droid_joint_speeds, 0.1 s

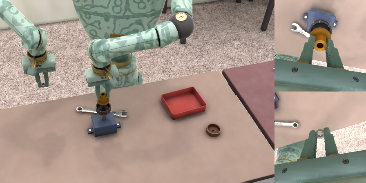R joints 109 48 -130 111 -109 70 -152, 414 -260 209, 0 0 -100, 21 -98 0, 16. L joints 80 4 -95 78 -132 99 -115, 446 -31 195, 1 0 -100, 33 -94 0, 24. Torso joints 440. Base. Camera 1446 101 1192, -72 0 -70, -4 100 3

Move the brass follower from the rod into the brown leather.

[0.00, 0.00, 0.00, 0.00, 0.00, 0.00, 0.00, 1.00, 0.14, 0.46, 0.00, 0.50, 0.07, 0.05, 0.00, 1.00, 0.000, 0.000, 0.000, 0.00]
